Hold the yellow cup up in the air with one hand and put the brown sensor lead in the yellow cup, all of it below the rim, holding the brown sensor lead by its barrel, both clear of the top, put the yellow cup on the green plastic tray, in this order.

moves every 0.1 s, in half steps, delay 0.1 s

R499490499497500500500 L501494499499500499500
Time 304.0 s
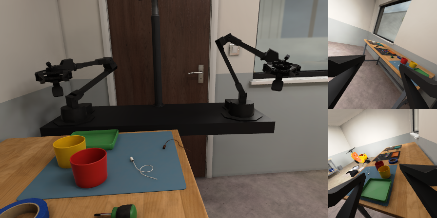C517 R380531465541508409409503459066 L620532468451508413413491548066

R504492490497496503500 L484498496497496492500
R513492476499490507497 L459504493494488480497
R524496456502480513500 L422508482490488473500
R533500438504474516500 L391512471487492470500
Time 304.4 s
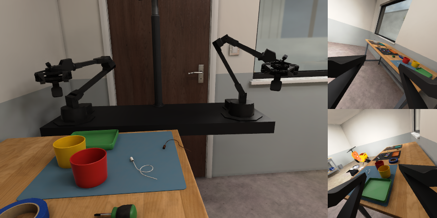C517 R381531464543510410410502457063 L617533468455510411411496545063

R538502425506470517500 L374516463489506480500
R542504418507468518495 L370522459494518494495
R540504413507468518500 L368524454503526506500
R538506411507468518500 L370524450511530511500
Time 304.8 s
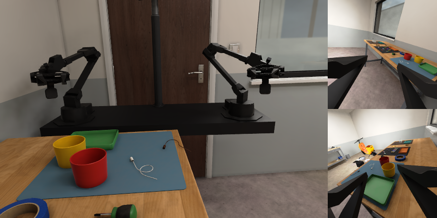C517 R387534453556519419418496442058 L598536462453511413413507548058

R538510411506468520500 L367522450518530510500
R538512411506468520496 L364522450524526507496
R542514412507466521500 L364518450525520500500
R546512413507466521500 L362520449528514497500
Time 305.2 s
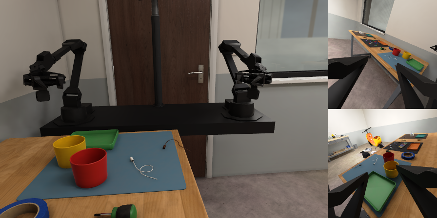C517 R393538440567530432430493429054 L576542455438518423422497562054

R547512415507466521500 L365524449531506491500
R546510416507466518496 L367526450530498487495
R540512416507466518500 L368528451528492483500
R538512416507466518500 L365532454528486480500
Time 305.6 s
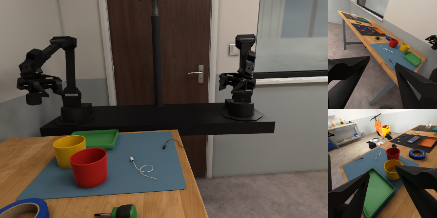C517 R400542427574541447445491417050 L556549448437535431424490564049

R536514418506466520500 L364536459528482477500
R536516418506466520500 L364534459527476476500
R536516421506466520496 L364534459527472476496
R538516419506466520500 L368528454522468477500
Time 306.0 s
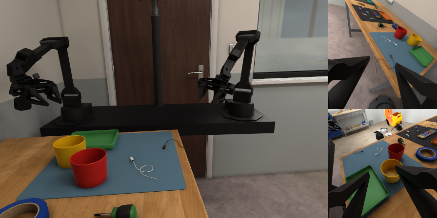C517 R405547414577552463462491408046 L535557442450555433417491554045

R539516421506466520497 L371528454522466477500
R540516425507464521500 L374526454524464479500
R540516425509464520500 L375524456525462483496
R540516425507464518500 L377526457525460486500
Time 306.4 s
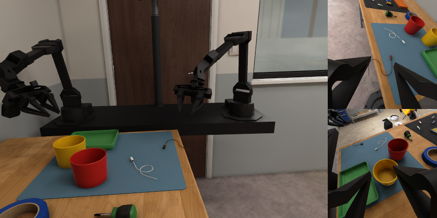C517 R410552402576562481480494402043 L516564435472570434407497537041

R536516429506468517497 L388526463524464490500
R529512442503474514500 L402522471518470493500
R521504459500480511500 L429510481513480498500
L455496489506488500500
